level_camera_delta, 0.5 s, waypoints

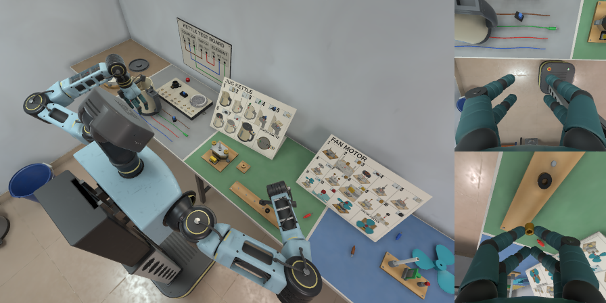R 277 933 306, 36 93 -5, 16 -1 99, 11, tips 19 -14 131, 19 13 131, -19 7 129, -19 -7 129. L -395 748 745, 8 100 2, 76 -5 -64, 46, tips 19 31 131, 19 -31 131, -19 -31 131, -19 31 131. Base. Camera 1020, 2 83 56, 100 -2 0

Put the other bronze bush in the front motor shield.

R369435664500487500489t500506498i500490497m500497499r500503499 L500501501500500500501t500500500i500500500m500500500r500500500 B500500500
